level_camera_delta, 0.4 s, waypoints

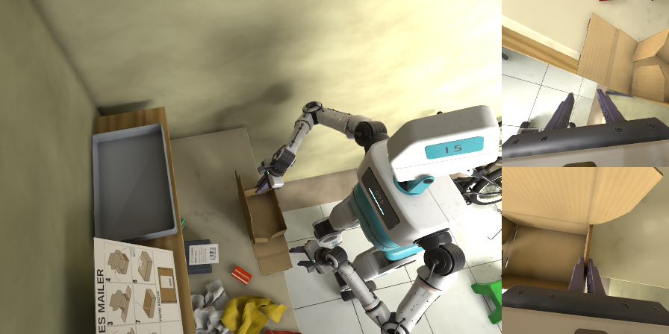R 61 1409 640, -38 92 -10, -26 0 97, 8. L 225 1486 364, -43 88 21, -56 -44 70, 56. Base. Camera 2235, 2 88 47, 100 -2 0

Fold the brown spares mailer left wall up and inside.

R500500500500500500497 L460496491500500500500 B500500500
